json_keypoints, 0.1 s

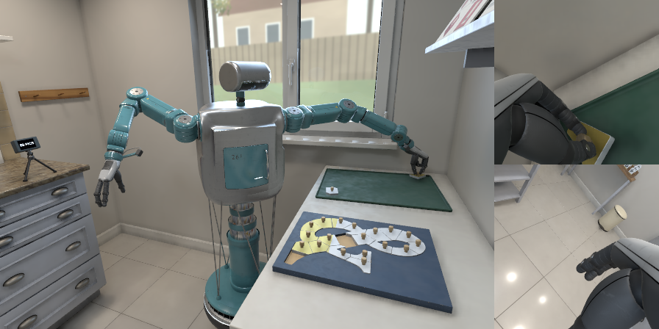R 198 -540 122, -5 0 -100, 88 -47 -5, 96, tips 15 -12 123, 21 106 124, 4 106 125. L 204 861 46, 0 0 -100, -26 -96 0, 1, tips 15 -36 125, 16 -60 125, 6 -44 69. Base. Camera 1316 -299 527, -93 24 -28, 26 96 -4
{"right": {"points": [204.2, -540.0, 242.0, 147.1, -512.3, 124.8, 249.2, -567.0, 119.6], "thumb": [15.0, -12.0, 123.1], "index": [21.2, 105.6, 124.2], "middle": [4.1, 106.3, 125.3]}, "left": {"points": [205.0, 861.1, 166.1, 201.6, 851.3, 46.1, 207.2, 871.6, 46.2], "thumb": [15.4, -35.9, 124.6], "index": [15.7, -59.9, 125.2], "middle": [6.2, -44.2, 68.9]}, "base": [0.0, 0.0, 0.000]}

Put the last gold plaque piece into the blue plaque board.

{"right": {"points": [204.2, -540.1, 242.0, 147.1, -512.3, 124.8, 249.2, -567.1, 119.5]}, "left": {"points": [208.4, 854.2, 188.2, 205.6, 844.1, 68.3, 211.3, 863.2, 68.2], "thumb": [16.1, -42.2, 122.9], "index": [16.6, -53.9, 123.5], "middle": [6.2, -44.1, 66.3]}, "base": [0.0, 0.1, 0.000]}
